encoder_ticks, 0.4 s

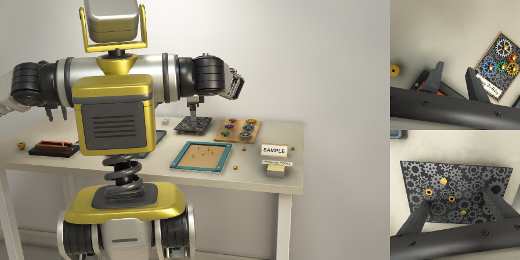R joints 68 22 -63 52 -117 92 -62, 584 -209 834, 0 0 -100, 100 -5 0, 96. L joints 46 54 -42 107 52 -89 -136, 504 300 903, 41 5 -91, 11 -99 0, 40. Torso joints 385. Base. Camera -1010 -135 1387, 94 -5 -35, -6 -100 -3
2827,2295,1331,2641,716,3091,1345,96,2575,2661,1571,3268,2641,1036,502,40,385,0,0,2048

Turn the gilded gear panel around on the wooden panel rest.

2811,2288,1359,2636,690,3095,1719,96,2576,2660,1570,3267,2641,1034,501,40,384,0,0,2048
